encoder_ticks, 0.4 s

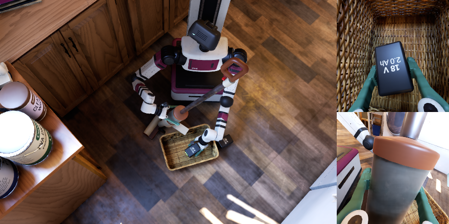R joints 12 46 126 108 -68 -39, 403 -140 323, 14 95 -29, 99 -16 -4, 97. L joints 44 -4 39 -155 58 -50, 562 -26 69, 30 -42 -86, -82 -57 -1, 66. Torso joints 51. Camera 1020 -202 2190, -32 0 -95, -2 100 1
2183,2573,3482,3279,1277,1606,97,2543,2008,2487,284,2706,1476,66,51

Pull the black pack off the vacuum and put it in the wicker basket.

2174,2571,3472,3284,1275,1592,88,2559,2008,2414,304,2651,1447,56,51
